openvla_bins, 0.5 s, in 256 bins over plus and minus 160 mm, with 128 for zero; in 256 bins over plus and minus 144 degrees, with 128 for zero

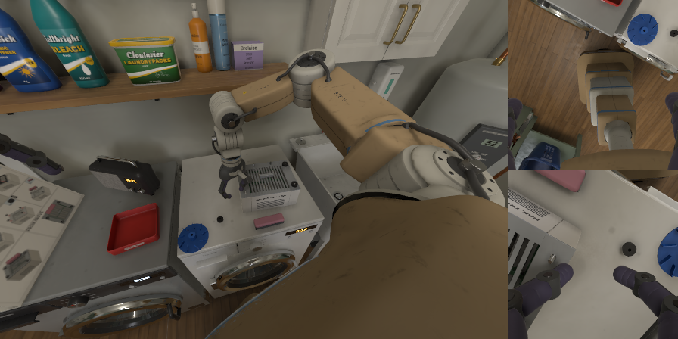R -69 80 612, -1 71 70, -77 44 -46, 36, tips 0 -27 146, 0 26 147. L -338 32 198, 0 72 70, 71 -49 51, 126, tips 0 75 146, 0 -74 147. Base. Head -45 44. Camera 648, 0 -72 -70

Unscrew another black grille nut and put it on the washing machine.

202 99 134 128 163 162 74 128 128 128 128 128 128 128 128 128 128 128 128 255 128 128 128 128 128 128 128 128 128 128 128
